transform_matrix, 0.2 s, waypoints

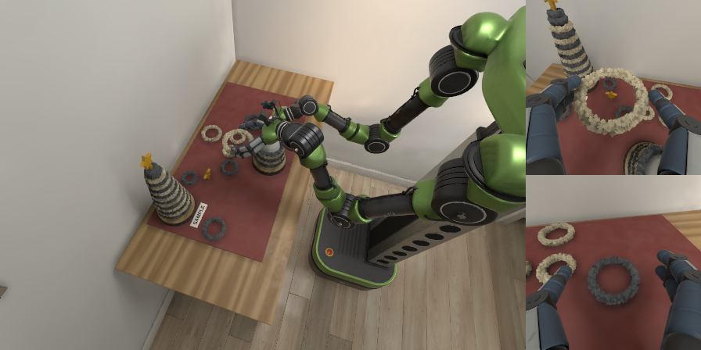R 698 -179 897, 88 -19 -44, -17 -98 10, 114, tips 0 -66 145, 12 65 146, -12 65 147. L 666 122 1102, 87 20 -46, 18 -98 -9, 95, tips 0 57 146, 12 -50 148, -12 -59 147. Base. Camera 461 610 1771, 12 -49 -86, -96 -29 3
right matrix: 0.450 -0.170 0.877 0.698 0.010 -0.981 -0.194 -0.179 0.893 0.096 -0.440 0.897; gripper: 0.114; thumb: 0.000 -0.066 0.145; index: 0.012 0.065 0.146; middle: -0.012 0.065 0.147
left matrix: 0.465 0.175 0.868 0.666 0.003 -0.981 0.196 0.122 0.885 -0.089 -0.457 1.102; gripper: 0.095; thumb: 0.000 0.057 0.146; index: 0.012 -0.050 0.148; middle: -0.012 -0.059 0.147
base: 0.000 0.000 0.000

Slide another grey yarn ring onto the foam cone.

right matrix: 0.450 -0.169 0.877 0.698 0.009 -0.981 -0.194 -0.179 0.893 0.095 -0.440 0.897; thumb: 0.000 -0.067 0.146; middle: -0.012 0.066 0.147
left matrix: 0.466 0.209 0.860 0.643 0.019 -0.974 0.227 0.085 0.885 -0.089 -0.458 1.162; gripper: 0.080; thumb: 0.000 0.050 0.147; index: 0.012 -0.051 0.148; middle: -0.012 -0.047 0.148
